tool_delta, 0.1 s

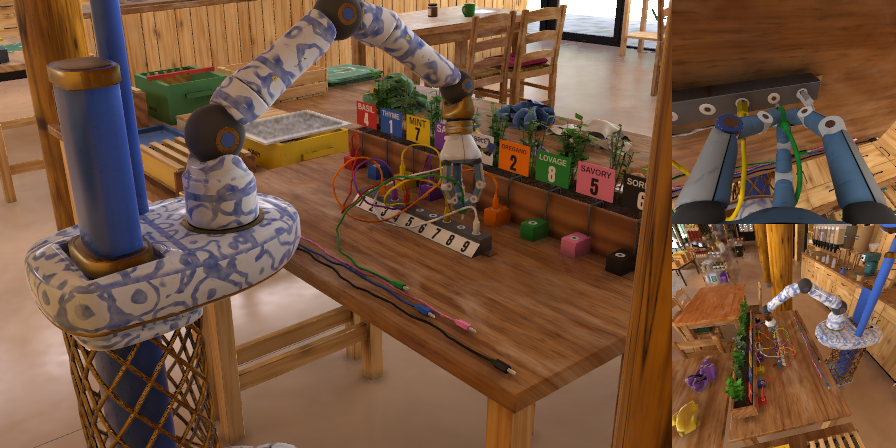R 254 593 1540, 2 95 -31, 5 -31 -95, 6, tips 0 -12 144, 10 5 146, -9 5 146. Base. Camera 1505, -2 38 93, 100 4 0

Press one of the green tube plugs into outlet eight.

R500498503500500500533t500529479i462479461m538478461 B500500500
